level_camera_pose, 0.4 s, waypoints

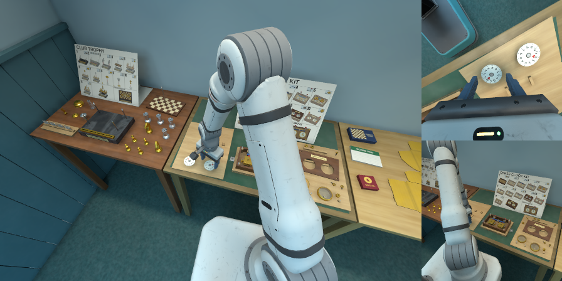R -5 712 430, -1 100 0, -79 -1 62, 64. Base. Camera 764, 0 79 61, 100 0 0
R499678358499600500421499562064 B500500500

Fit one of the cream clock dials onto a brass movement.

R499684358
